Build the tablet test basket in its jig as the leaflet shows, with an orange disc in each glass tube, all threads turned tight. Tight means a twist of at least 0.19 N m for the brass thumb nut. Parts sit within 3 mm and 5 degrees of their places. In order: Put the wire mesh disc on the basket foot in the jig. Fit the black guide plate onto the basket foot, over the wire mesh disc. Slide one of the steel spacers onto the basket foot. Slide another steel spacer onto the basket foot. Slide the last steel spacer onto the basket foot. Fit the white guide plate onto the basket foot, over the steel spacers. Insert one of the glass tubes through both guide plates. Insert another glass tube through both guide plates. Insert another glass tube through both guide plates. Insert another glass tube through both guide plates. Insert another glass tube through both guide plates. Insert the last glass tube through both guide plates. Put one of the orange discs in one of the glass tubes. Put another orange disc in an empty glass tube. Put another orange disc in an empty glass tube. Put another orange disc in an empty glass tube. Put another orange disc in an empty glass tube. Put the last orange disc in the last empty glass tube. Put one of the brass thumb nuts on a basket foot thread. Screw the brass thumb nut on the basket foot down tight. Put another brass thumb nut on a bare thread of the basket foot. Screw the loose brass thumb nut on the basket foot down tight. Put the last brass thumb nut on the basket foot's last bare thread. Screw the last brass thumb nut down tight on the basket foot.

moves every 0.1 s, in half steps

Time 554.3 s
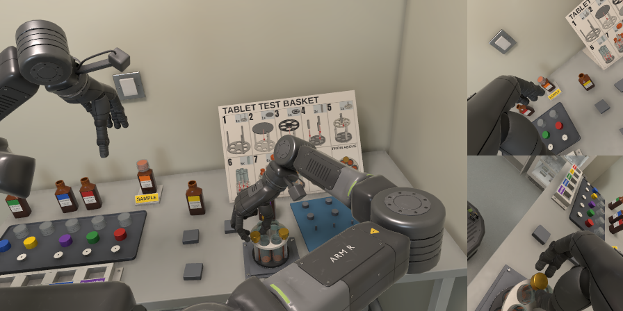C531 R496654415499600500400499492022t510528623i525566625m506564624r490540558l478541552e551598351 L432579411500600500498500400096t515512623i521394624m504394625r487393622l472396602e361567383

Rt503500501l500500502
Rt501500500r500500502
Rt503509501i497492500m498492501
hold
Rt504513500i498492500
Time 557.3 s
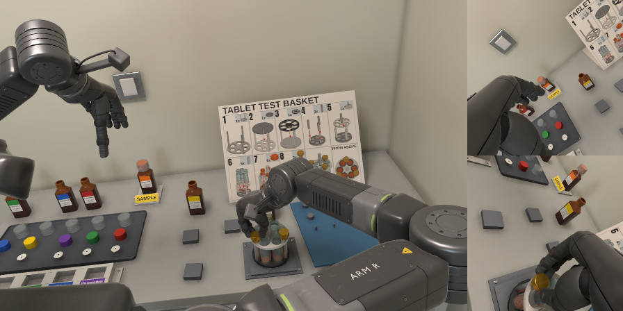C531 R495654415499600501429499570013t503533623i521561627m506562627r490540560l478541554e559595336 L432579411500600500498500400096t515512623i521394624m504394625r487393622l472396602e361567383

R500498500498504499500
hold
R498498499
hold
Rt510519494i499493498m500490496
Rt502503500i500499500m500498500
Rt500499500i500501500m500501500
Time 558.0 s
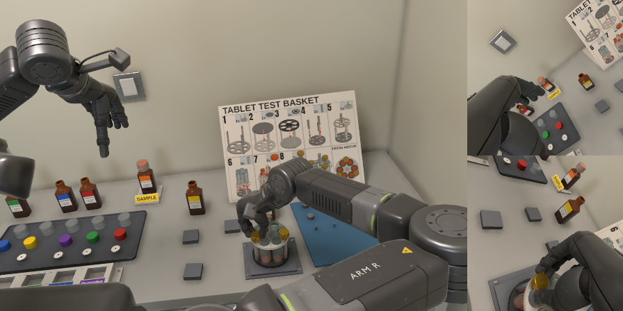C531 R495654415499600500430499571015t504532624i522562628m506562627r490540560l478541554e559595337 L433579411500600500498500400096t515512623i521394624m504394625r487393622l472396602e361567383

Rt500499500i499502500m500501500
Rt500499499m500502499
Rt500498500i499502500m500503500
Rt504494500i500507498m500507499r500500502l500500501
Rt507495501i502507498r500500503l501498503
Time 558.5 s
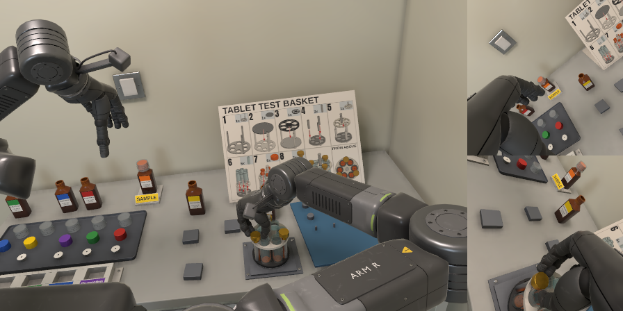C531 R496654415500600500430500571025t506528624i521567627m506568626r490540561l478541555e559595337 L433579411500600500498500400096t515512623i521394624m504394625r487393622l472396602e361567383

Rt508498501i502503498m500504499r500501503l501499504
Rt507500500i502499499m500499499r500500503l501499503
hold
R498498499500498500500t503500500i501498500m500498500r500500502l500500502
R500498497500484500500
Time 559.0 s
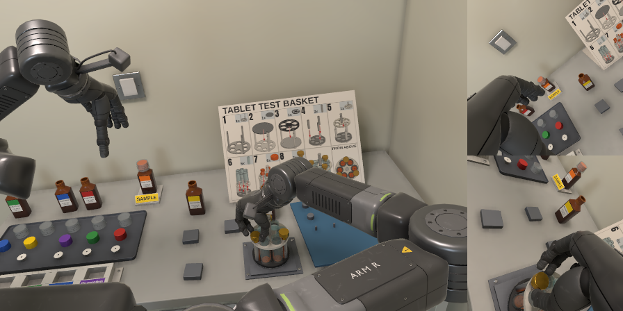C531 R496654415500600500429500570026t514526624i524568625m506568625r491541565l479539559e559595337 L433579411500600500498500400096t515512623i521394624m504394625r487393622l472396602e361567383

R500498497500456500500l500500501
R498498499501432498500
R497496500500422500500
R497498500500418500500e474506550
R497498498500420500500
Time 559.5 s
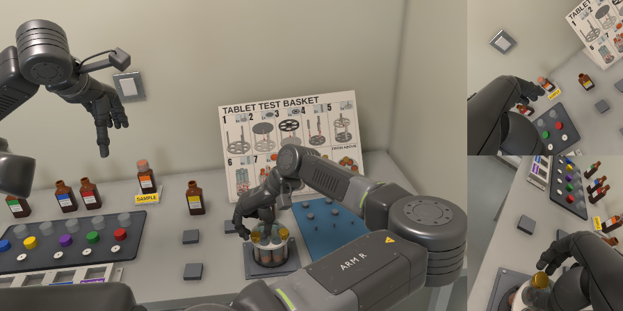C531 R496654415500600500401500516026t515526624i524567625m506568625r490541565l479539559e555597345 L433579411500600500498500400096t515512623i521394624m504394625r487393622l472396602e361567383

R497496498500432500500
R498496496500460500500
hold
hold
R498498499
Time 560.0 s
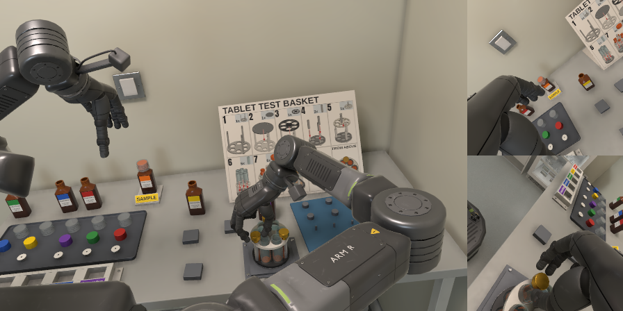C531 R496654415500600500400500492026t515526624i524567625m506568625r490541565l479539559e551598351 L433579411500600500498500400096t515512623i521394624m504394625r487393622l472396602e361566383

hold
Rt500510500i497492500m498490500
hold
Rt500511500i498492500m499491500
Rt501516498i499491499m500492499
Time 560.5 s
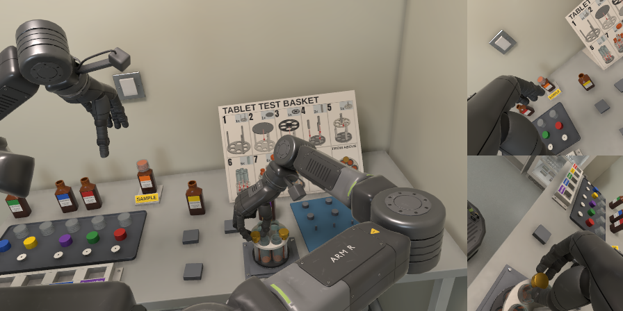C531 R496654415500600500400500492018t514529626i521563626m504561627r490541565l479539559e551598351 L433579411500600500498500400096t515512623i521394624m504394625r487393622l472396602e361566383

Rt502523495i499491499m500489497
Rt503529492i499490499m500488496
Rt503531490i499488498
Rt502530490i499488497
Rt502527490
hold
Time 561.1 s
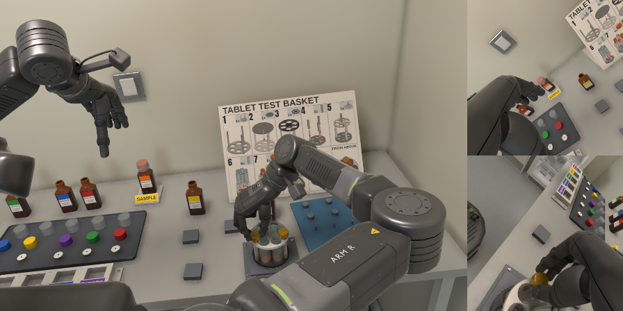C531 R496653415500600500400500492015t514532626i521563628m502561628r490541565l479539559e551598351 L433579411500600500498500400096t515512623i521394624m504394625r487393622l472396602e361566383

hold
hold
R497502498501512498500
R497502498501524498500
R500502497500532500500
R498502499500534500500
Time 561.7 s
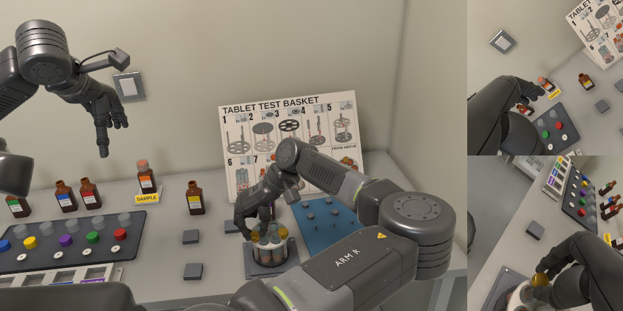C531 R496654415500600500400500508015t512532626i521563628m502561628r490541565l479539559e553598348 L433579411500600500498500400096t515512623i521394624m504394625r487393622l472396602e361566383

R498502499500534500500e514492478
R498500499500532500500
R500500500500532500500
R499502502501532498500
R499500502501522498500
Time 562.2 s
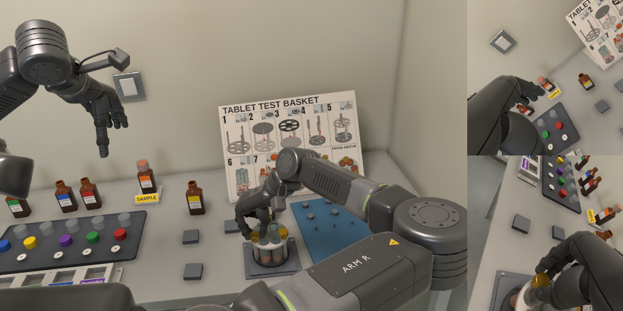C531 R495654414500600500406500534015t509532626i522562628m502562628r490541565l479539559e556597343 L433579411500600500498500400096t515512623i521394624m504394625r487393622l472396602e361567383

hold
hold
Rt505504499i499492498m501490496
Rt502501500i500497499m500496499
Rt500501500i500501500m500501500
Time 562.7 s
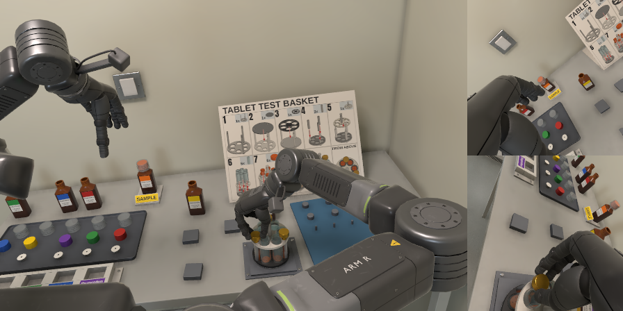C531 R495654415500600500407500536017t509528626i522560627m502561628r490541565l479539559e556597342 L433579411500600500498500400096t515512623i521394624m504394625r487393622l472396602e361567383

Rt500502499i500503500m500503500
Rt500501499i499503500m500504500
Rt500499499i499503500m499504500
Rt501496499i499505499m500505499
Rt504494499i500507498m502506498
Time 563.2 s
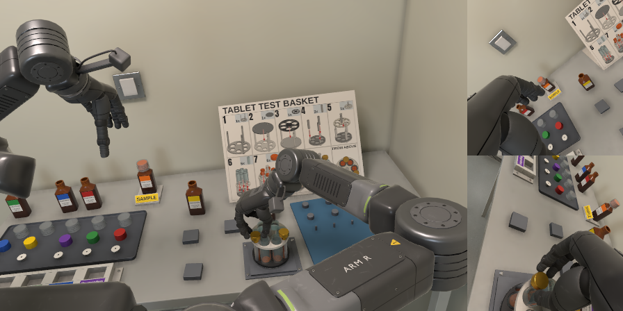C531 R496654415500600500407500536025t509527625i521567627m502567627r490541565l479539559e556597342 L433579411500600500498500400096t515512623i521394624m504394625r487393622l472396602e361567383

Rt505497499i502503498m503502498
Rt504500500i502500499m503499499
Rt502502500i502497499
Rt501502500i501498500m501498500
Rt501502500
Ri500499500
Rm501500499
hold
Rt500499500i500501500
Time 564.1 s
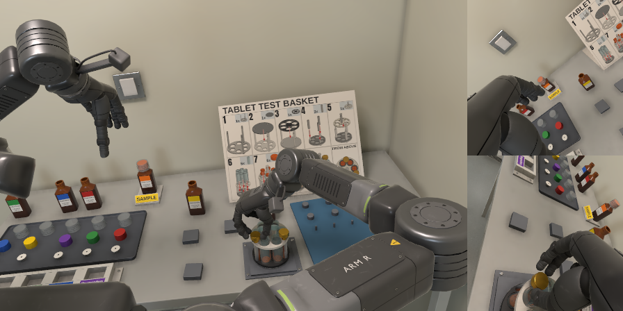C531 R496654415500600500407500536024t515527624i524566625m506567625r490541565l479539559e556597342 L433579411500600500498500400096t515512623i521394624m504394625r487393622l472396602e361567383

R500498497500498500500
R500498497500484500500
R498498499500460500500
R497498500500444500500
R496498499500440500500
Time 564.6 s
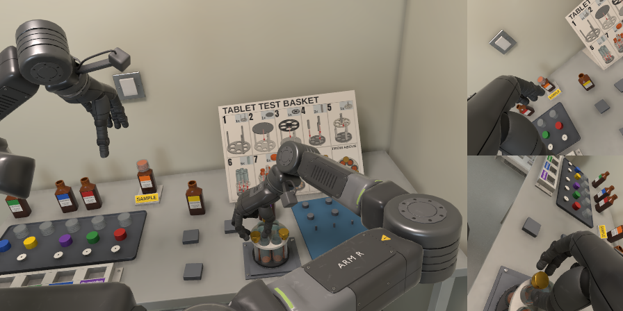C531 R496654415500600500400500508026t514526624i524568625m507567625r490541565l479539559e554598347 L433579411500600500498500400096t515512623i521394624m504394625r487393622l472396602e361567383

R497498498500452500500e478500534
R498498496500474500500
hold
hold
hold
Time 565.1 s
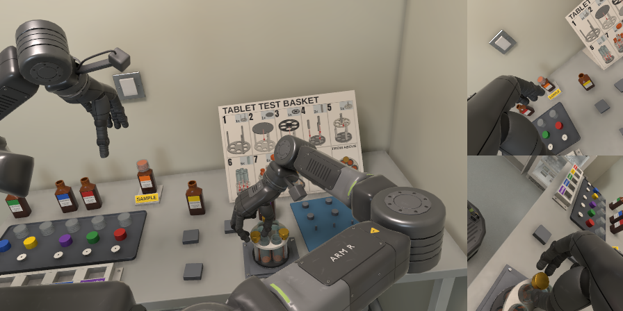C531 R496654415500600500400500491026t514526624i524568625m507567625r490541565l479539559e551598351 L433579411500600500498500400096t515512623i521394624m504394625r487393622l472396602e361566383

Rt501508500i497493500m497493500
Rt501510500i498492500m497490500
Ri498492500
Rt500513499i499492500m500490500
Rt501520496i499492499m501489498
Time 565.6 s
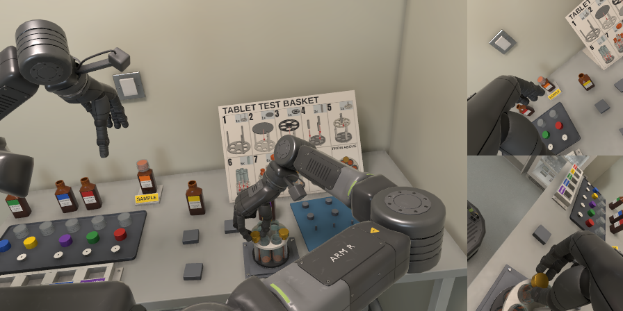C531 R496654415500600500400500492017t515529626i521562627m503560627r490541565l479539559e551598351 L433579411500600500498500400096t515512623i521394624m504394625r487393622l472396602e361566383

Rt501526493i499491499m501488497
Rt502531490i499488498m501485494
Rt501531489i499488497
hold
hold
R498502499501514498500
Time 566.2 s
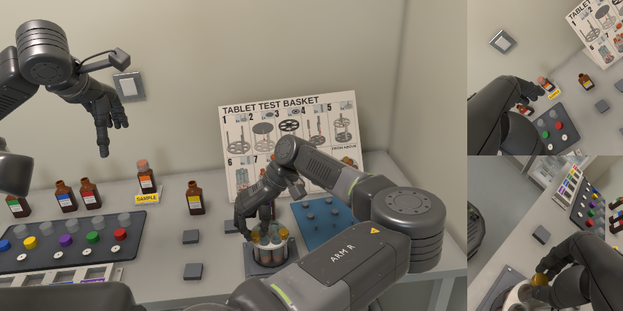C531 R496653415499600500400499492015t514531626i521562628m503560628r490541565l479539559e551598351 L433579411500600500498500400096t515512623i521394624m504394625r487393622l472396602e361566383

R498502499501526498500
R498502499500532500500
R498502499500532500500
R498502499500532500500
R497500500500534500500
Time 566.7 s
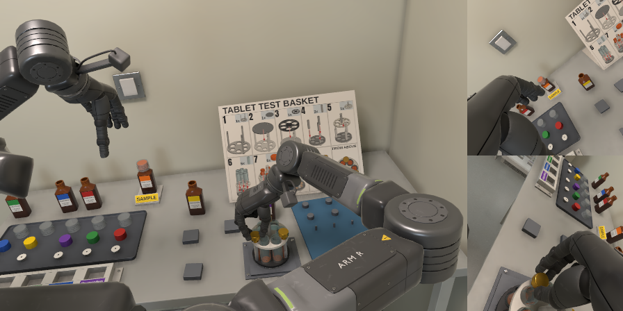C531 R496654415500600500401500516015t510532626i522562628m503561628r490541565l479539559e554598346 L433579411500600500498500400096t515512623i521394624m504394625r487393622l472396602e361566383

R497500500500534500500
R499500502500532500500
R500500500501520498500
R499500502501510498500
hold
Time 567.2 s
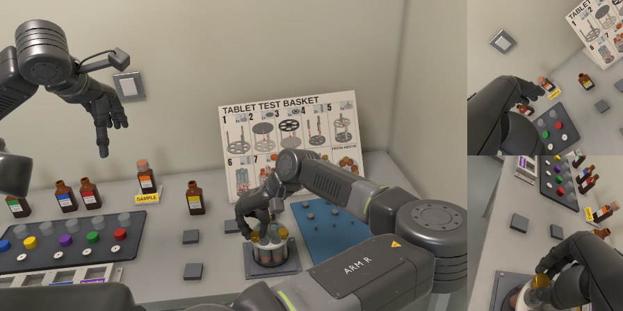C531 R495654414500600500406500535015t508532626i522561627m503562629r490541565l479539559e556597342 L433579411500600500498500400096t515512623i521394624m504394625r487393622l472396602e361566383

hold
hold
Rt504503500i499495499m501491497
Rt501500500i500499500m500499500
Rt500499500i500501500m500501500
Ri500503500m500503500
